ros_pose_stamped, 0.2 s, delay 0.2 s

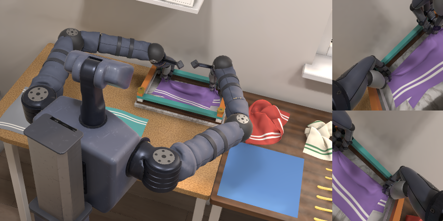R 722 -83 850, 0 0 -100, 91 42 0, 0, tips 16 37 125, 21 49 125, 5 49 125, -12 47 122, -27 64 109. L 661 98 838, 0 0 -100, -100 -7 0, 0, tips 16 -45 122, 20 -59 126, 4 -59 124, -12 -53 122, -28 -55 109. Base. Camera -729 -630 2144, 65 33 -69, 52 -85 8
right_pose: {position: {x: 0.7222, y: -0.0831, z: 0.8499}, orientation: {x: -0.537, y: -0.844, z: 0.000, w: 0.000}}
right_gripper: {position: 0.0000}
right_thumb: {thumb_x: 0.0159, thumb_y: 0.0368, thumb_z: 0.1249}
right_index: {index_x: 0.0205, index_y: 0.0490, index_z: 0.1252}
right_middle: {middle_x: 0.0049, middle_y: 0.0486, middle_z: 0.1251}
right_ring: {ring_x: -0.0122, ring_y: 0.0466, ring_z: 0.1217}
right_little: {little_x: -0.0275, little_y: 0.0640, little_z: 0.1093}
left_pose: {position: {x: 0.6615, y: 0.0981, z: 0.8384}, orientation: {x: 0.732, y: -0.681, z: -0.001, w: 0.001}}
left_gripper: {position: 0.0000}
left_thumb: {thumb_x: 0.0157, thumb_y: -0.0447, thumb_z: 0.1218}
left_index: {index_x: 0.0195, index_y: -0.0592, index_z: 0.1259}
left_middle: {middle_x: 0.0044, middle_y: -0.0595, middle_z: 0.1241}
left_ring: {ring_x: -0.0121, ring_y: -0.0532, ring_z: 0.1218}
left_little: {little_x: -0.0279, little_y: -0.0553, little_z: 0.1094}
base: {forward: 0.0000, left: 0.0000, turn_left: 0.000}

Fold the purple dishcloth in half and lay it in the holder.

right_pose: {position: {x: 0.6971, y: -0.0903, z: 0.8840}, orientation: {x: -0.537, y: -0.844, z: 0.000, w: 0.000}}
right_gripper: {position: 0.0001}
right_thumb: {thumb_x: 0.0184, thumb_y: 0.0670, thumb_z: 0.1113}
right_index: {index_x: 0.0192, index_y: 0.0313, index_z: 0.1173}
right_middle: {middle_x: 0.0047, middle_y: 0.0410, middle_z: 0.1210}
right_ring: {ring_x: -0.0122, ring_y: 0.0467, ring_z: 0.1218}
right_little: {little_x: -0.0276, little_y: 0.0610, little_z: 0.1094}
left_pose: {position: {x: 0.6447, y: 0.0940, z: 0.8774}, orientation: {x: 0.732, y: -0.681, z: -0.002, w: 0.001}}
left_thumb: {thumb_x: 0.0180, thumb_y: -0.0633, thumb_z: 0.1124}
left_index: {index_x: 0.0196, index_y: -0.0410, index_z: 0.1187}
left_middle: {middle_x: 0.0041, middle_y: -0.0555, middle_z: 0.1224}
left_ring: {ring_x: -0.0121, ring_y: -0.0531, ring_z: 0.1218}
left_little: {little_x: -0.0278, little_y: -0.0553, little_z: 0.1094}
